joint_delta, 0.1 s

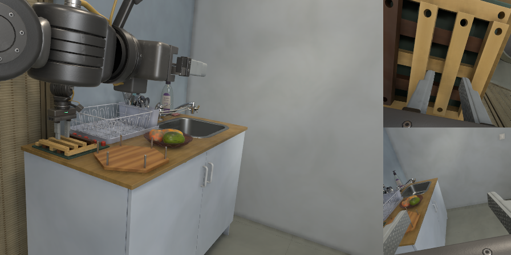R joints 97 70 -107 111 5 18 -93, 588 -252 1288, 52 85 -8, 85 -52 0, 110. L joints 89 103 -126 121 -57 -18 -113, 191 562 914, 0 0 -100, -57 -82 0, 36. Torso joints 858. Base. Camera 568 -764 1311, 13 96 -24, 99 -11 9

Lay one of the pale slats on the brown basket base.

L501495502486501509493500 B500500500
